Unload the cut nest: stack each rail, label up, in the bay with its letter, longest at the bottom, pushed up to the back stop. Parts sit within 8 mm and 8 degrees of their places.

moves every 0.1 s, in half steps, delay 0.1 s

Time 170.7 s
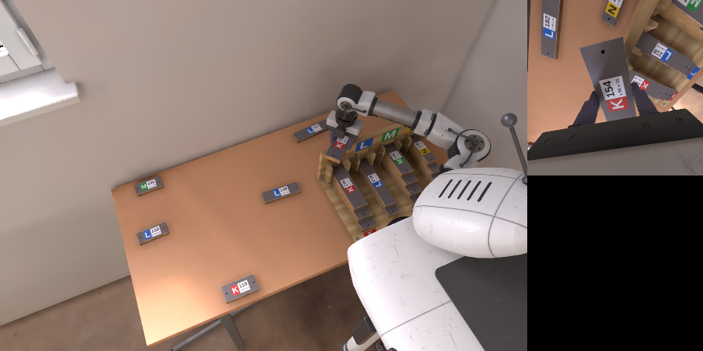C558 R560781457500600501589500454056e636728410

R515500460498464500500
R517502460498464500500e526516482
R517500458500464500500e526516480
R517500458500464500500
R517502458498462500500
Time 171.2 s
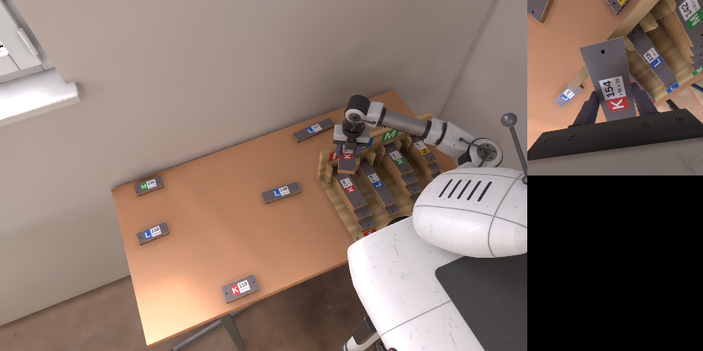C558 R564781446500600501599500487056e644731405

R517508458498462500500
R517518458500464500500
R517536458500464500500
R515552460500466500500
R512562466498470500500
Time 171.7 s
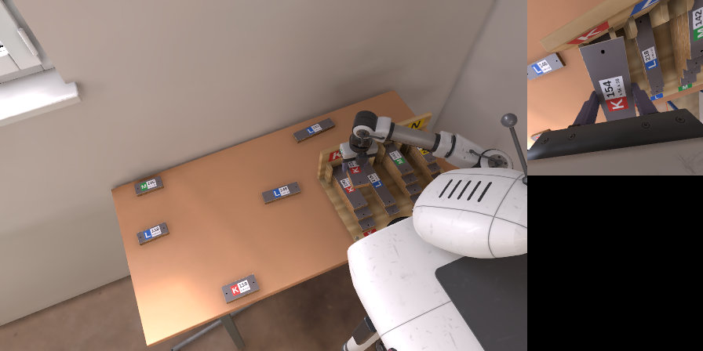C558 R569787434500600501598500522056e651736399

R510562474498476500500
R508554484500486500500
R504540492500494500500
R500520498
hold
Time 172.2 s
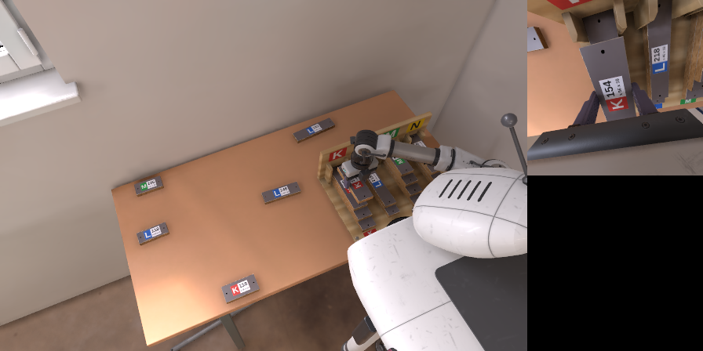C558 R571801429500600500593500537056e655745395

R500500500
hold
R500502502
R496510510
R492522520
R486536530
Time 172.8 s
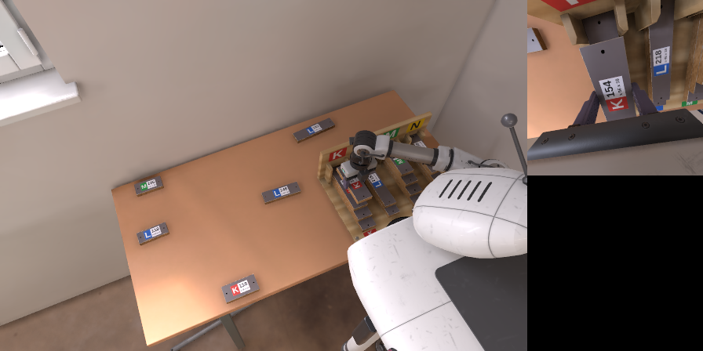C558 R570803431500600500593500537056e654746396

R483546536
R485542536
R488530530502500500500
R492518520
R494510510500500500515
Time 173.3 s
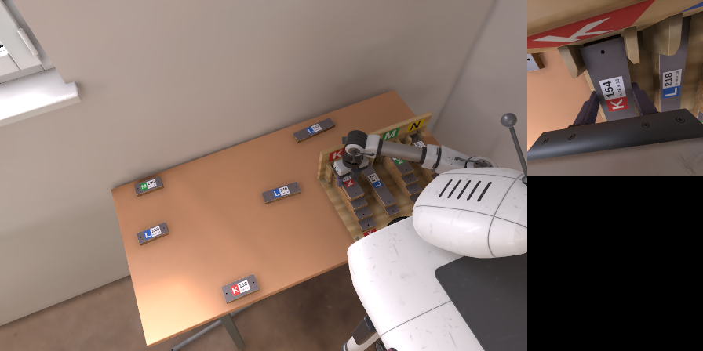C558 R566814439500600500593500537056e649750402

R498504506
hold
hold
hold
hold
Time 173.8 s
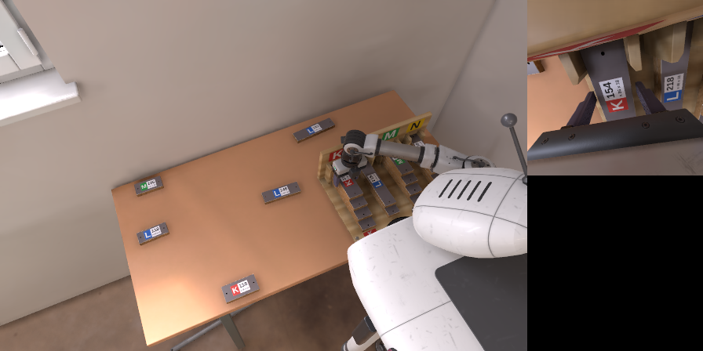C558 R566815440500600500593500537071e648751403

hold
hold
R500482500e502500498
R500462500
R500448502500502500500
R502440506500506500500
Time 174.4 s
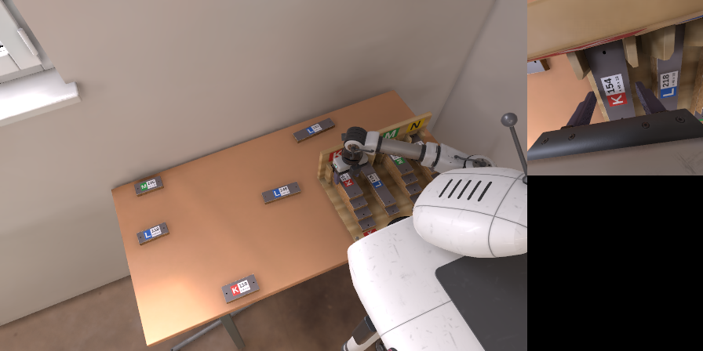C558 R566809440500600500593500537071e649750403

R506442514500512500500
R510444524500520500490
R512436532500528500500
R511428538500534500500
R513436542500536500500
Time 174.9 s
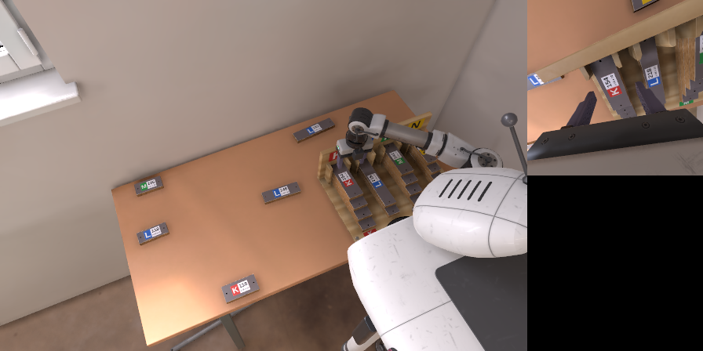C558 R568790447500600500599500516061e647739403

R515452544500536500500
R517470544500536500500
R515482544500538500500
R515492544502538500500
R515498544502536500500
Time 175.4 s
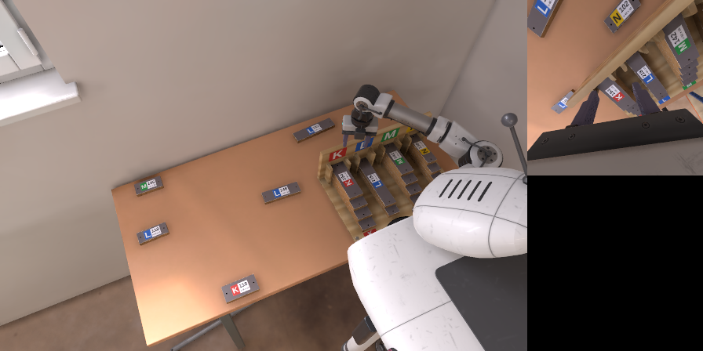C558 R572782458500600500599500484061e645734405

R515500544500536500500
R515500544500538500500e488502512
R515500544500538500500
R515500544502536500500
R515500544502536500500
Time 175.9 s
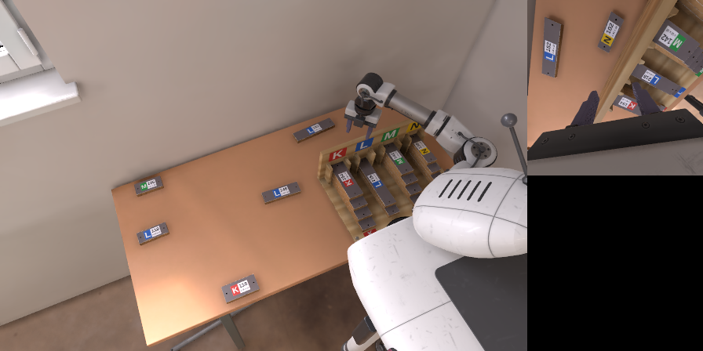C558 R577782470500600500587500451061e642733407

R515500542500538500500
R515500544500538500500
R517498544502536498500
R515500544502536498500
R515504542500536500500
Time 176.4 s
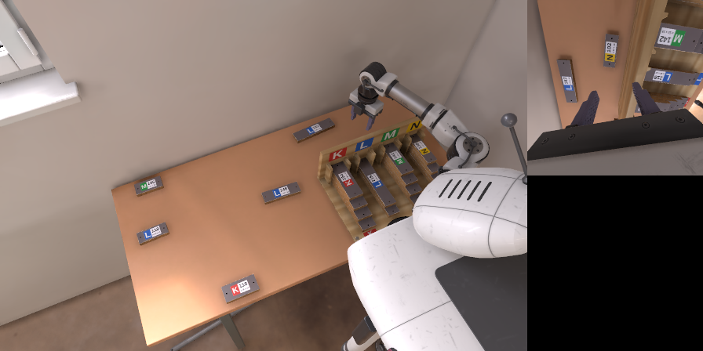C558 R581782482500600500565500424061e637732411

R513514536500530502500
R510524528500522500500
R508540520502516500500
R504558516502514500500
R506582514500512500500
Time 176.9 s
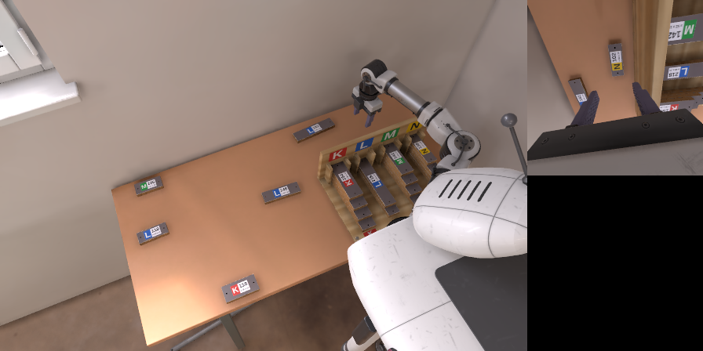C558 R584791490500600500544500410061e634736415

R506598516500512500500
R504602514500510500500
R502594510500508500500
R502570504
R502546500
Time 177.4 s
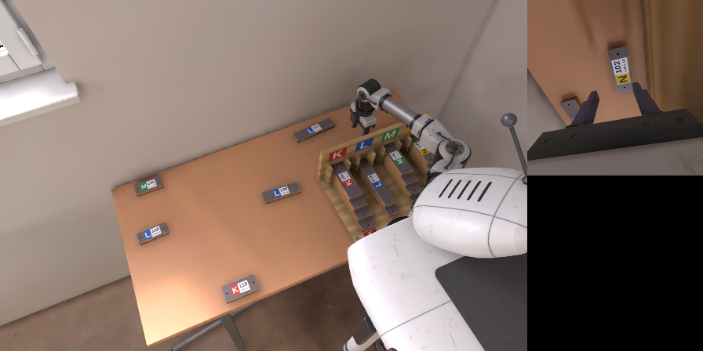C558 R585814493500600499537499407061e633747417

R500522500502500500500
R500506500
R500500500
hold
R500502500
R502514494
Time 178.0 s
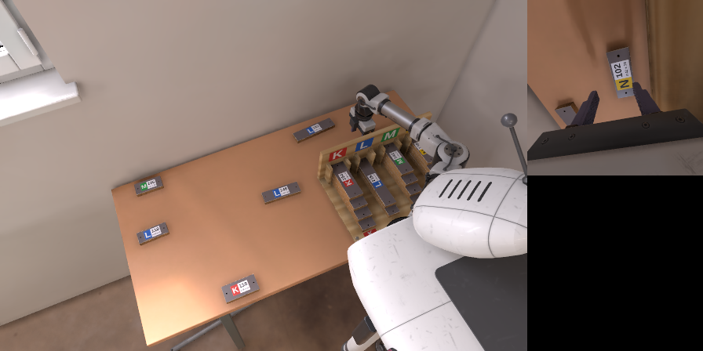C558 R585819493500600500537500407061e633750417

R506528488e512520492
R508540486
R506546490
R504542494
R502534498500500500460
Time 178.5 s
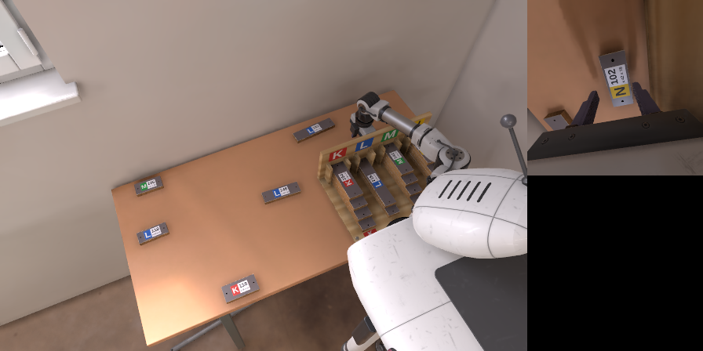C558 R586827491500600500537500407061e635754415

R500520500500500500460
R500508500500500500460
R500502500
R500500500500500500460
R500500500500500500460
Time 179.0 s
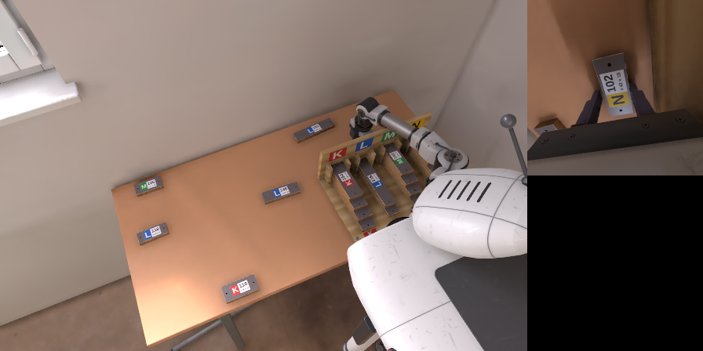C558 R587832491500600500537500407042e635757415

R500500500500500500490
R500500500500500500490
R500500500500500500490
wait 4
R496484506
R494464514
R494452518
R494446516
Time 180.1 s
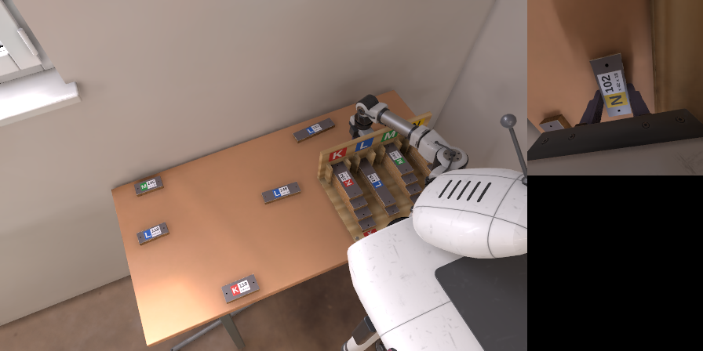C558 R586828492500600500537500407041e634755416

R498440508500496500500
R504434500500494500500
R512418494500492500500
R516402490500488500500
R522394488500482500500
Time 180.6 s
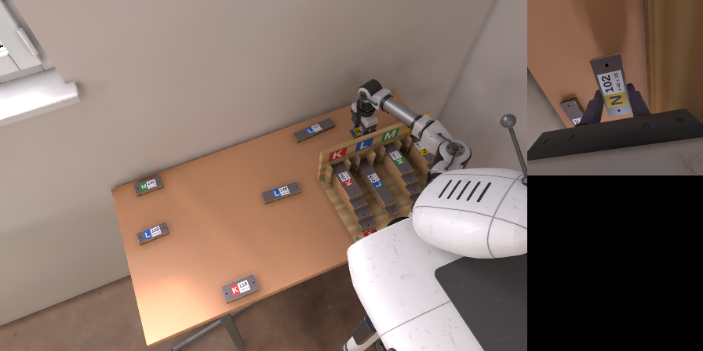C558 R586810494500600501540500408041e634746416

R530398484498478500500
R538410479498472500500
R546426477500466500500
R548450475500464498500
R548472475500464498500
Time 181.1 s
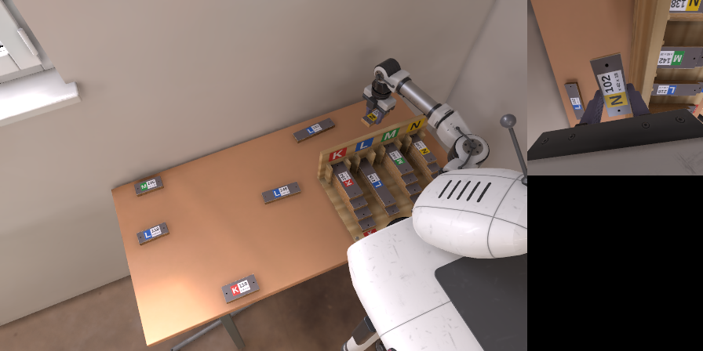C558 R596785489500600501561501420041e639734410

R550490475500462500500
R550498475498462500500
R550500475498462500500
R550500475500462500500
R550500475500464500500
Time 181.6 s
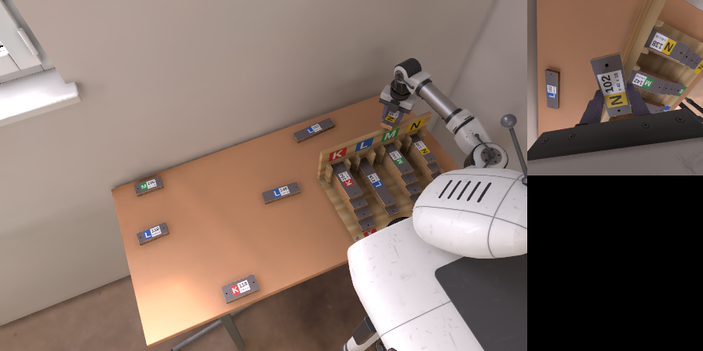C558 R609781482500600500585500447041e648733401

R548500475500464500500
R550500475500462500500
R550500475500462498500
R550500475498464498500
R548502475498462500500
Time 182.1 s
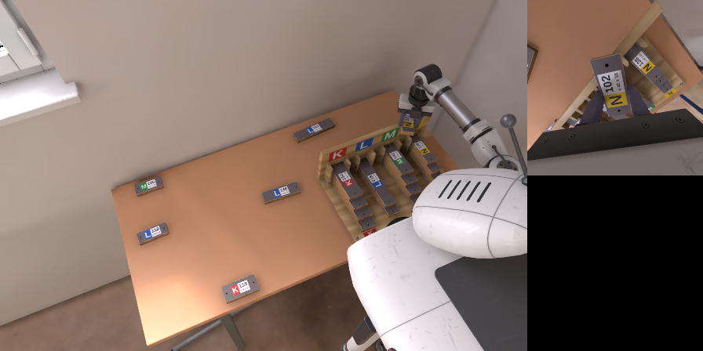C558 R623781475500600501598500479041e656734391

R548506475500462500500
R550512477500462500500
R550526477500464500500
R548542477500464500500
R542554479500468500500
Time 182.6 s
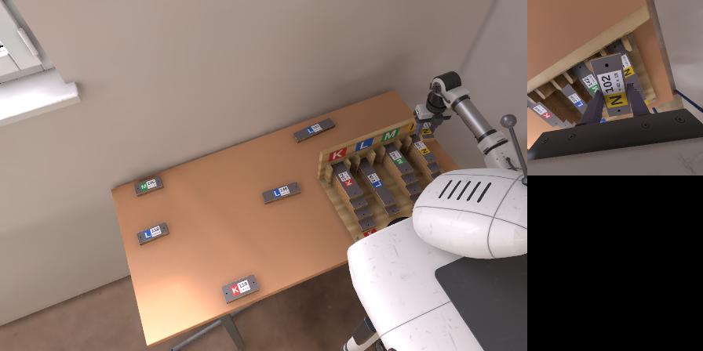C558 R637784468500600500599500515041e662738382

R536556483500474500500
R526544486500482500500
R516528492500488500500
R506514496500494500500
hold
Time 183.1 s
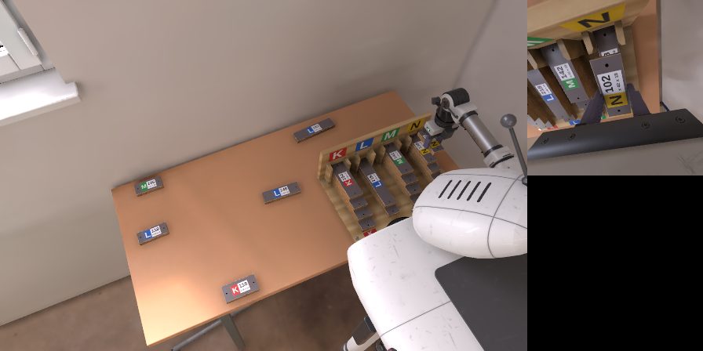C558 R645797464500600500593500536041e666745376

R500500500
hold
R500502502
R496512510
R494524520
R490538528
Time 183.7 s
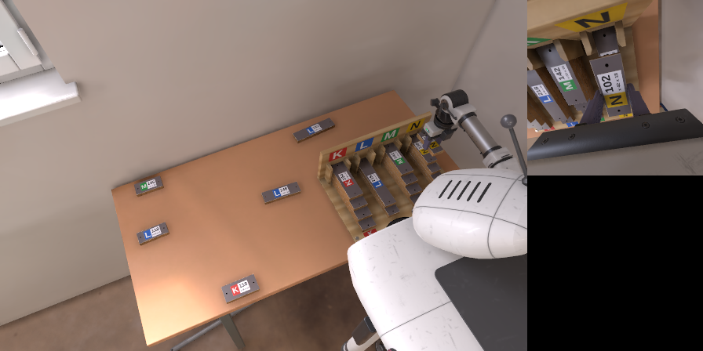C558 R645799465500600500593500537041e666745376

R488548534500498500500e488530530
R488546534e486532534
R488534530e488520526
R492520520
R496510510500500500515
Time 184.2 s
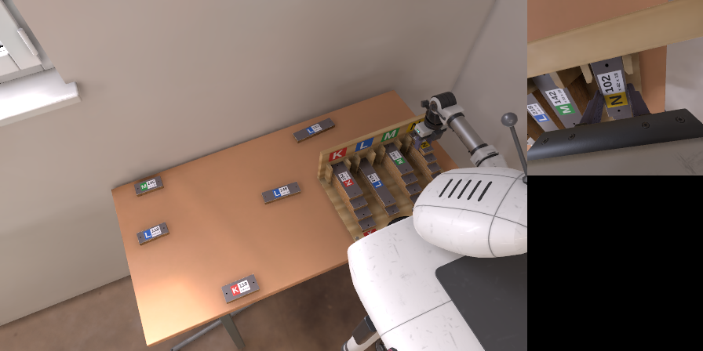C558 R642810473500600500593500538041e662752384

hold
R500500502
R498500502
hold
R500500500
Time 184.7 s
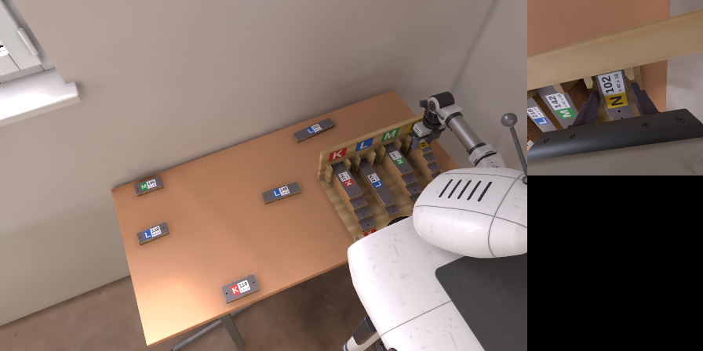C558 R641811474500600500593500538056e661752386

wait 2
R500482500
R498460500
R490434502500504500500
R480418508500510500500
R460412515500518500500
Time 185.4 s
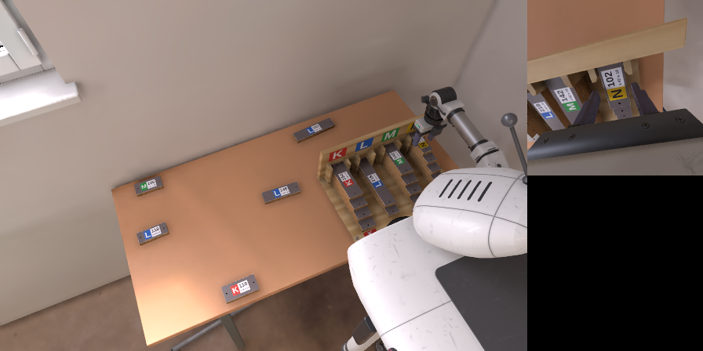C558 R641802475500600500593500536056e661748386

R442420521500524500504
R428438527500530500500
R420458531500534500500
R416480531500536500500
R414494531500538500500
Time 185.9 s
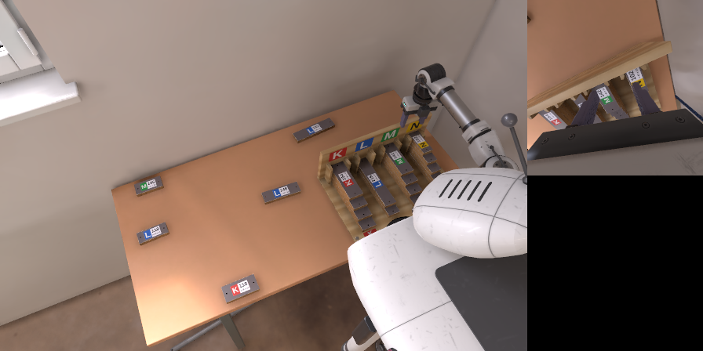C558 R624784481500600500599500513060e653738396

R416500533500538500500
R416504533500536500500
R416510533500536500500
R416518533502536500500
R416530533502538500500
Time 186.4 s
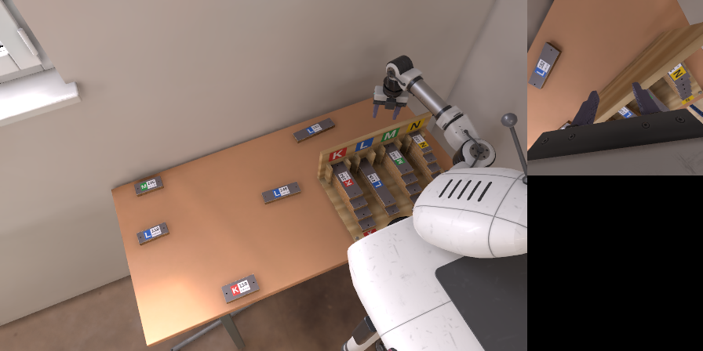C558 R599784490500600500597500475060e638736411

R416540533500538502500
R416548533500536502500
R416552533502536500500e437534543
R414550533502536500500e433532539
R414550531500536500500
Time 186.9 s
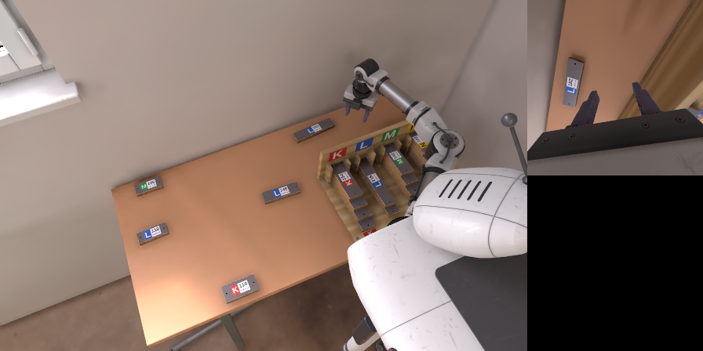C558 R578795498500600500584500446060e625741421

R416550533500538500500
R416552533502538502500
R416550533502536502500
R420546531500534500500
R430540527500530500500
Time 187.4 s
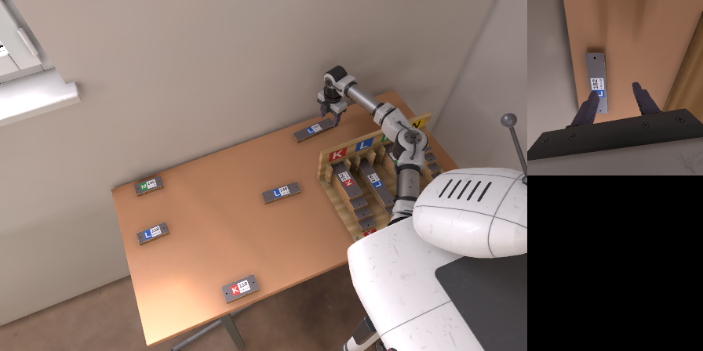C558 R552810508500600500558500418060e597750431

R444536523502524500500
R466532516502514500500
R482530508502506500500
R494518504
hold
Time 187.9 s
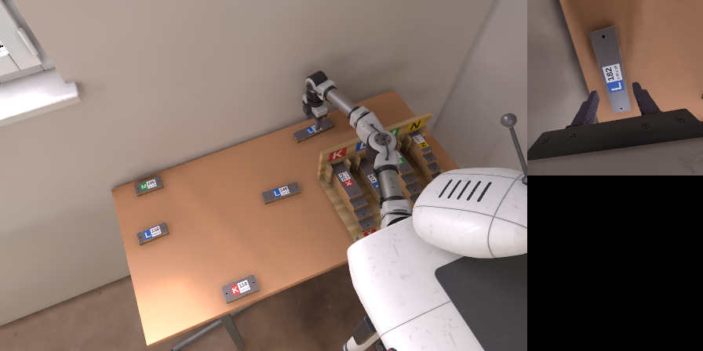C558 R542819512501600500544500410060e585754432

hold
hold
hold
R500516498
R498530498
R498542498
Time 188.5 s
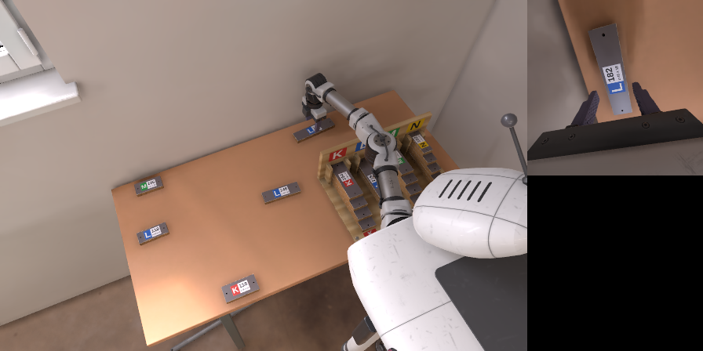C558 R542822512500600501545500410060e585755432

R498544498
R500538500
R500530500500500502460
R500518500500500502460
R502508500500500500460
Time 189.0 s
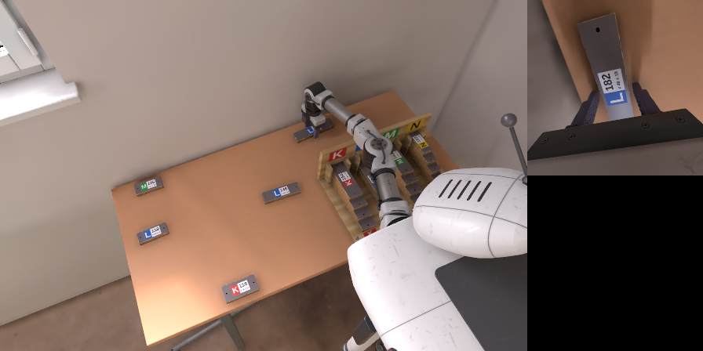C558 R541832511500600500545500411060e583760432

hold
R500502500
R500500500500500500460
R500500500500500500490
R500500500500500500490
R500500500500500500490
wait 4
R500482500
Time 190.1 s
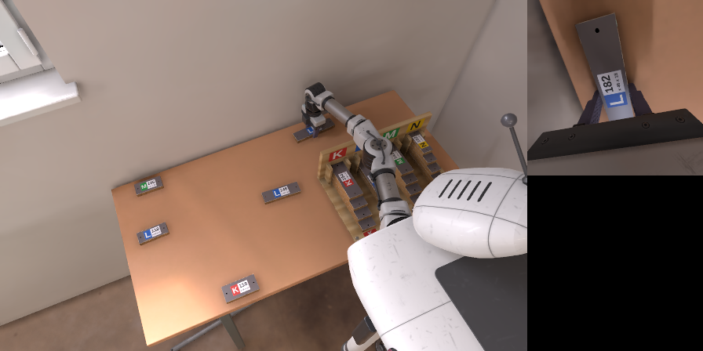C558 R541832511500600500545500411046e583761432

R500462500
R504444496500494500500
R510436490500486500500
R516440482500476500500
R522448476500468500500
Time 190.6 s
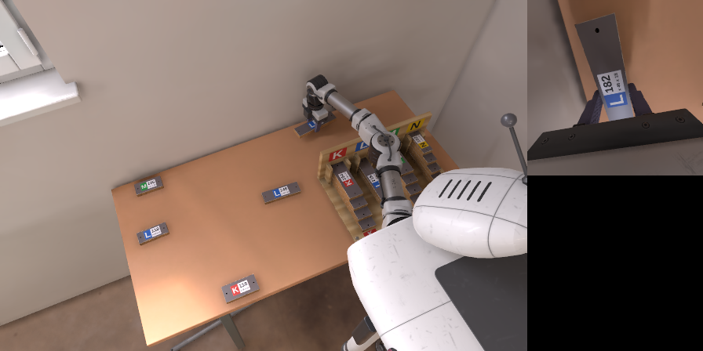C558 R543820510500600501551501414046e588755432

R526452474498464498500
R526454474498464498500
R526452474500464500500
R526452474500462500500
R526452474500462500500
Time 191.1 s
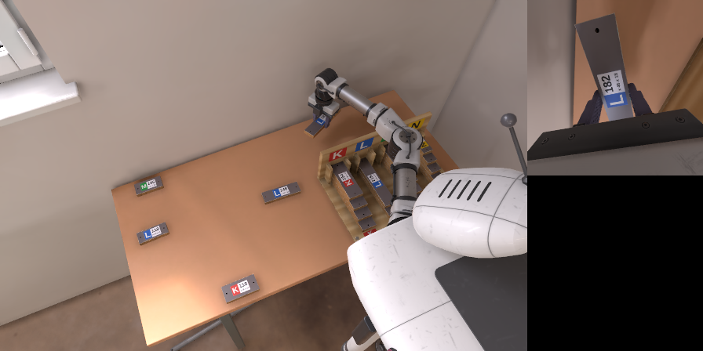C558 R550807503500600501577500436046e602748430

R524454474498464500500
R524452476498464500500
R524452474500464500500
R526452474500464500500
R526452474500462498500
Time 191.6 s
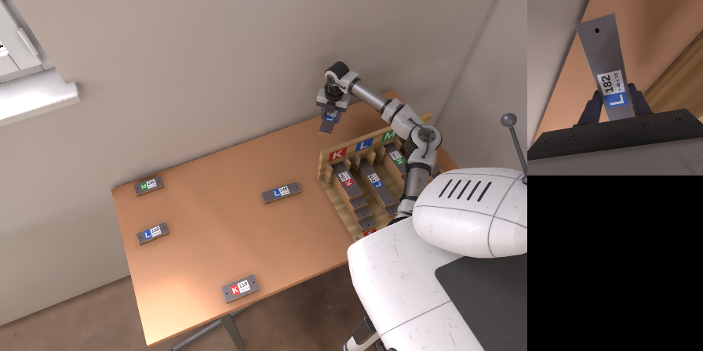C558 R557792496500600501595500470046e614740426

R526456474500462498500
R524462474500464500500
R524470474498464500500
R526478476498464500500
R526486476500464500500
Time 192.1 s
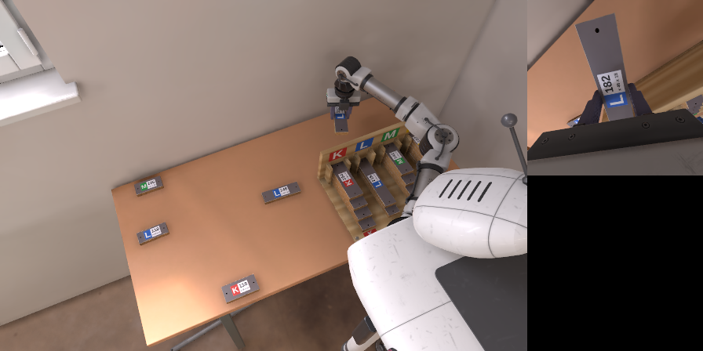C558 R563783490500600500600500501046e621736422

R524494476500464500500
R522498476500466500500
R520500478500468500500
R516500484500476500500
R512500490498486500500
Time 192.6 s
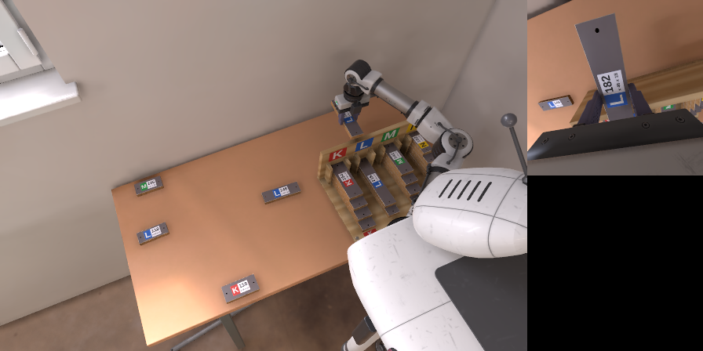C558 R570782484500600501595500532046e629735417

R506500494498492500500
hold
hold
hold
B496500500
B487498500
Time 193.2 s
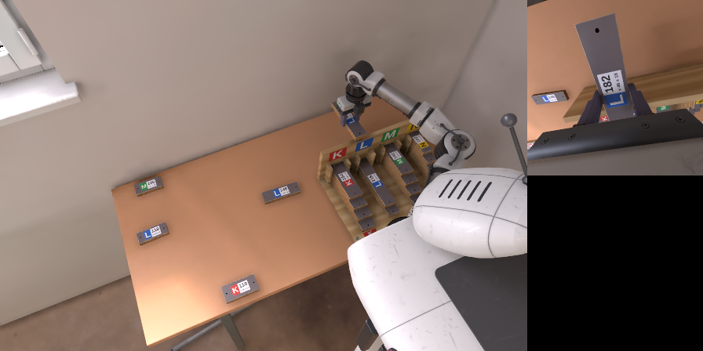C558 R571782483500600500593500537046e631736416

B474496500
R502494496502500500500 B461495500
B450494500
R500496498 B443492500
B439491500
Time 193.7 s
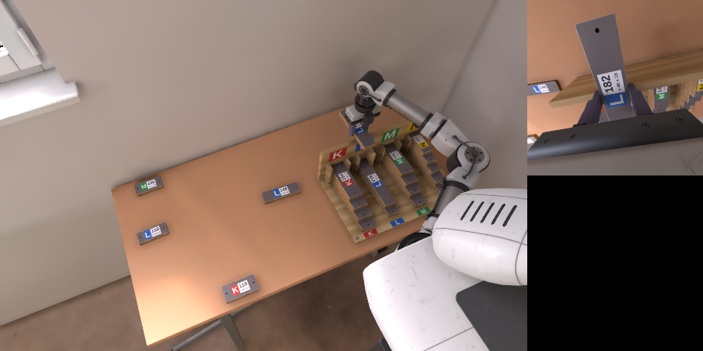C558 R578782469500600500593500537046e639736402

B439491500
B443492500
B450494500
B459495500
B471496500
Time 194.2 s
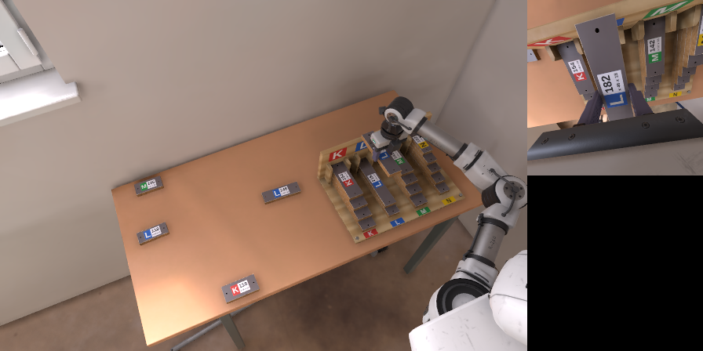C558 R594782441500600501593500537046e655736375

B485498500
hold
hold
hold
hold
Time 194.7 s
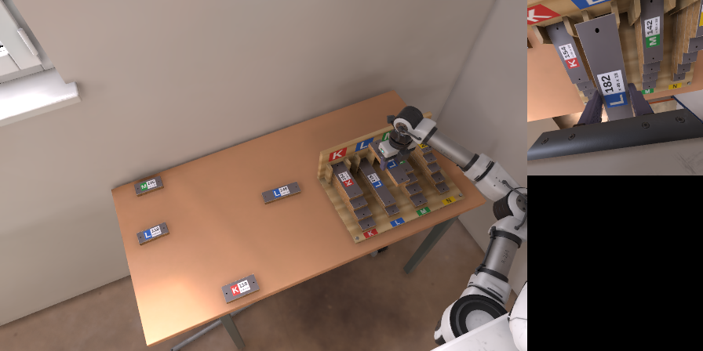C558 R598782434500600500593500537046e658736367

hold
hold
hold
R498514504
R498532508498500500500
